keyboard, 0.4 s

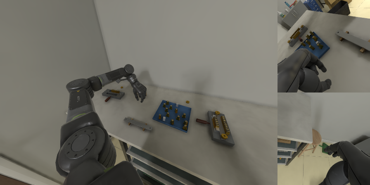R 457 261 -246, 0 100 0, 82 0 57, 96, tips 15 -12 123, 21 106 124, 4 106 125, -13 107 122, -28 104 102. L -22 426 516, 1 100 0, -74 1 67, 9, tips 15 -30 124, 15 -65 125, 7 -43 74, -10 -40 66, -21 -39 59. Base. Head 56 32. Camera 502, -4 57 82, 100 7 0

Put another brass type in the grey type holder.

R> d1 L> d81 f1 s66 e35
